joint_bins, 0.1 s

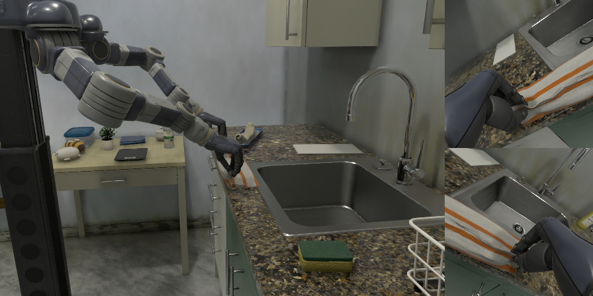R joints 54 71 -115 101 14 -47 86, 534 -162 963, 20 12 -97, 98 1 20, 0, tips 11 42 124, 21 47 125, 7 52 128, -13 47 121, -28 49 109. L joints 45 79 -121 101 13 -47 101, 535 144 964, 20 -13 -97, -98 1 -20, 0, tips 16 -35 123, 21 -47 125, 4 -43 124, -12 -47 121, -28 -49 109. Torso joints 701. Base. Camera 374 -1207 1334, 12 95 -27, 99 -13 -1

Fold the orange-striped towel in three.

116 140 129 114 165 132 112 0 128 128 128 128 128 128 128 128 128 128 128 128 128 128 128 118 140 126 115 168 139 111 0 128 128 128 128 128 128 128 128 128 128 128 128 128 128 128 128 128 128 128
